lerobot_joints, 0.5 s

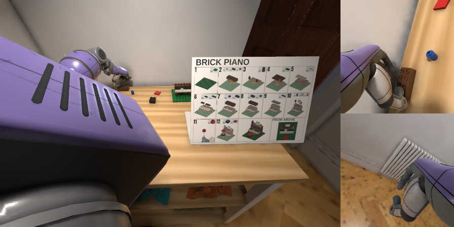R joints 49 124 4 97 -82 77 -131, 454 -491 327, 0 0 -100, 76 -65 0, 7, tips 17 31 107, 18 63 108, 6 44 74, -10 40 66. L joints -8 70 67 51 81 -60 -47, 270 816 30, -8 25 -97, -95 -30 0, 21, tips 17 -22 106, 17 -72 107, 6 -44 74, -10 -40 66. Torso joints 260. Base. Head 60 40. Camera 171 73 391, 38 66 -64, 87 -50 0
{"right_j1.pos": 49.1, "right_j2.pos": 123.7, "right_j3.pos": 4.1, "right_j4.pos": 97.1, "right_j5.pos": -82.1, "right_j6.pos": 76.9, "right_j7.pos": -130.9, "right_grip.pos": 7, "right_thumb_x.pos": 17.4, "right_thumb_y.pos": 31.5, "right_thumb_z.pos": 106.5, "right_index_x.pos": 17.7, "right_index_y.pos": 63.1, "right_index_z.pos": 107.7, "right_middle_x.pos": 6.3, "right_middle_y.pos": 43.6, "right_middle_z.pos": 73.9, "right_ring_x.pos": -10.0, "right_ring_y.pos": 40.1, "right_ring_z.pos": 65.6, "left_j1.pos": -8.0, "left_j2.pos": 70.1, "left_j3.pos": 66.7, "left_j4.pos": 51.4, "left_j5.pos": 81.0, "left_j6.pos": -59.7, "left_j7.pos": -47.4, "left_grip.pos": 22, "left_thumb_x.pos": 16.6, "left_thumb_y.pos": -21.8, "left_thumb_z.pos": 106.3, "left_index_x.pos": 16.7, "left_index_y.pos": -72.4, "left_index_z.pos": 107.4, "left_middle_x.pos": 6.3, "left_middle_y.pos": -43.8, "left_middle_z.pos": 74.2, "left_ring_x.pos": -9.9, "left_ring_y.pos": -40.5, "left_ring_z.pos": 66.1, "t1.pos": 260.2, "forward.pos": 0.0, "left.pos": 0.0, "turn_left.pos": 0.0, "pan.pos": 60.0, "tilt.pos": 40.1}

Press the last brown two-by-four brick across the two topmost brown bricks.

{"right_j1.pos": 49.1, "right_j2.pos": 123.7, "right_j3.pos": 4.1, "right_j4.pos": 97.1, "right_j5.pos": -82.1, "right_j6.pos": 76.9, "right_j7.pos": -130.9, "right_grip.pos": 7, "right_thumb_x.pos": 17.4, "right_thumb_y.pos": 32.3, "right_thumb_z.pos": 106.5, "right_index_x.pos": 17.6, "right_index_y.pos": 62.9, "right_index_z.pos": 107.5, "right_middle_x.pos": 6.3, "right_middle_y.pos": 43.7, "right_middle_z.pos": 74.2, "right_ring_x.pos": -10.0, "right_ring_y.pos": 40.3, "right_ring_z.pos": 65.4, "left_j1.pos": -6.9, "left_j2.pos": 69.4, "left_j3.pos": 64.1, "left_j4.pos": 51.3, "left_j5.pos": 81.7, "left_j6.pos": -57.9, "left_j7.pos": -47.8, "left_grip.pos": 19, "left_thumb_x.pos": 16.6, "left_thumb_y.pos": -24.8, "left_thumb_z.pos": 106.3, "left_index_x.pos": 16.7, "left_index_y.pos": -69.4, "left_index_z.pos": 107.4, "left_middle_x.pos": 6.3, "left_middle_y.pos": -43.8, "left_middle_z.pos": 73.7, "left_ring_x.pos": -9.9, "left_ring_y.pos": -40.5, "left_ring_z.pos": 66.2, "t1.pos": 260.2, "forward.pos": 0.0, "left.pos": 0.0, "turn_left.pos": 0.0, "pan.pos": 59.9, "tilt.pos": 40.1}
